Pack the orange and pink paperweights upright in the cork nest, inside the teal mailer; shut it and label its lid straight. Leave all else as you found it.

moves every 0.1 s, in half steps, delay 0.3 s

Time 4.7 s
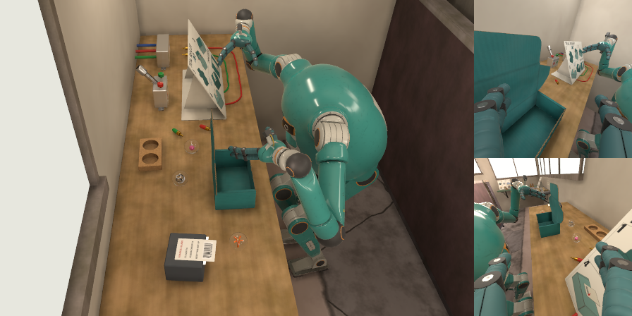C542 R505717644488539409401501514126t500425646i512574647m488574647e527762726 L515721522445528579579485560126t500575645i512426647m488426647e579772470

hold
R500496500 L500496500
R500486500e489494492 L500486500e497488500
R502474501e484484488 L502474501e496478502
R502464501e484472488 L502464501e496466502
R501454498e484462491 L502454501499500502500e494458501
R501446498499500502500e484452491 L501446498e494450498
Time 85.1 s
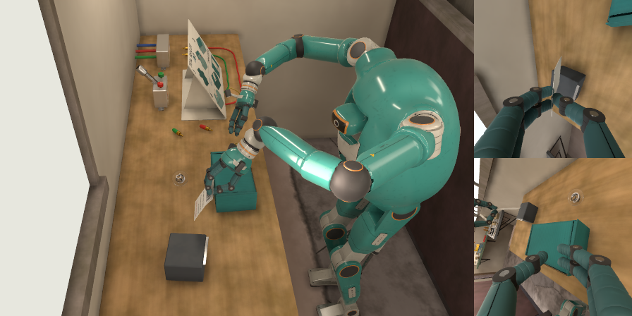C542 R502735556472562427469566568014t500484646i512515646m488514646e565706657 L486722472438573472576565502000t500506645i512493647m488493646e566671428

R473502482523512480500 L518502602499494504500
R472502481523512480500 L517506603499494504500
R472504484523510480500 L517510603499494504500
R472504484523510480500 L520514600499494504500
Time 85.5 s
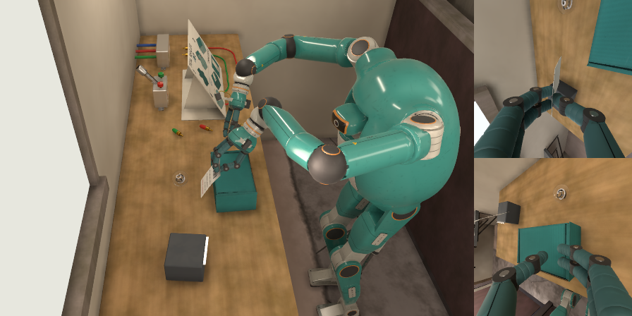C542 R496737552477577441485557580014t500484646i512515646m488514646e554701647 L490721494437572470574567505000t500506645i512493647m488493646e556672443

R475502484522510481500 L519516594499496504500
R480502487516508485500 L515514576500496503500
R486502492510506490500 L510512553500498503500e495498556
R494502495506504495500 L505508526e497492530
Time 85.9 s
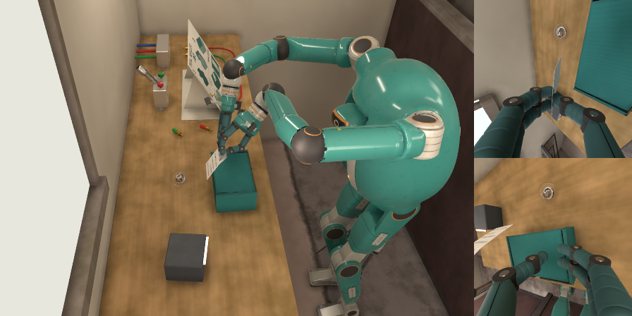C542 R490738549486589456500544590014t500484646i512515646m488514646e544696633 L494723516436569467572569508000t500506645i512493647m488493646e548674463

L501502508
R500500500 L500502500
hold
hold
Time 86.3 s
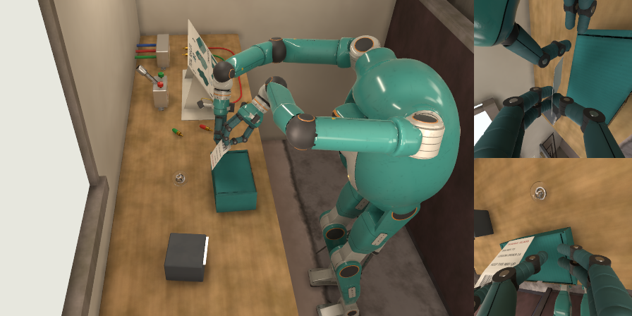C542 R487738547492593464507536593014t500484646i512515646m488514646e540694624 L496726528435568465570571509000t500506645i512493647m488493646e547674476

hold
R502502501
hold
hold
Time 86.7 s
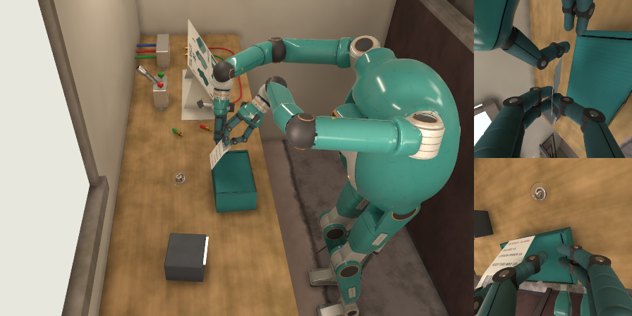C542 R487738547492593465507536593014t500484646i512515646m488514646e540694624 L496726528435568466570571509000t500506645i512493647m488493646e546674476

hold
L502520501
L504538501
L520544503
L536536505e501508506
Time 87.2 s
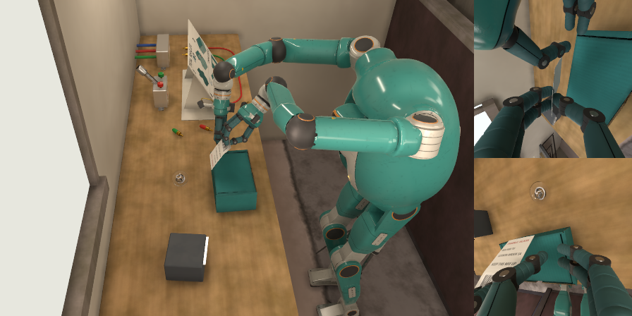C542 R488738547492593465507536593014t500484646i512515646m488514646e540694625 L496726528435568466570571509000t500506645i512493647m488493646e546674476

L541534506e500496510
L536532505e500500510
L530532503
L523524502
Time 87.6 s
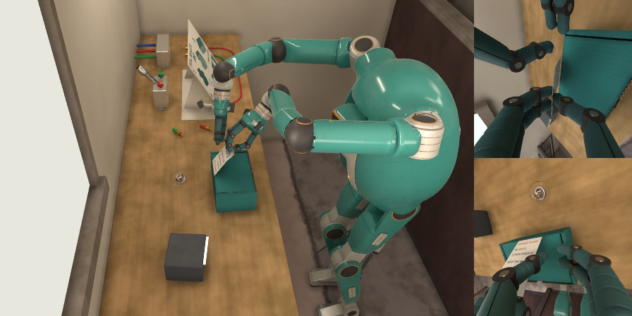C542 R487738547492593465508536593014t500484646i512515646m488514646e540694625 L500734529435568466570571509000t500506645i512493647m488493646e546678477

L513516502
L504506501
hold
hold
